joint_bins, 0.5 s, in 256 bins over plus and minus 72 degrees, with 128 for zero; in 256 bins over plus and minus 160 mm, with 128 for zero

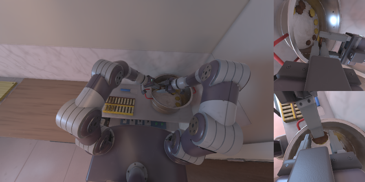R joints 14 8 45 96 67 47 -152, 447 -129 1017, 25 63 -74, 97 -18 18, 53. L joints -19 12 56 75 82 45 -60, 448 -109 1025, 11 -78 -62, -25 -62 74, 8. Torso joints 751. Base. Camera 13 5 1614, 55 5 -83, 9 -100 0

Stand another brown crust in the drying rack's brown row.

128 128 128 128 128 128 128 114 128 128 128 128 128 128 128 0 128 128 128 128
